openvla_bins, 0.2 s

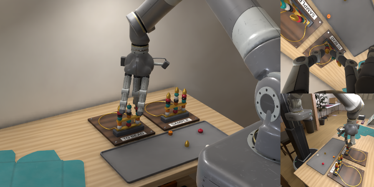R -6 18 1495, -3 91 42, -19 41 -89, 15, tips 0 -20 176, 30 125 157, 0 18 179, -30 123 158. Camera 782, 3 -91 -42

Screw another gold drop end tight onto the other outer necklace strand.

128 128 128 128 128 128 16 128 130 128 128 128 128 128 125 128 128 128 128
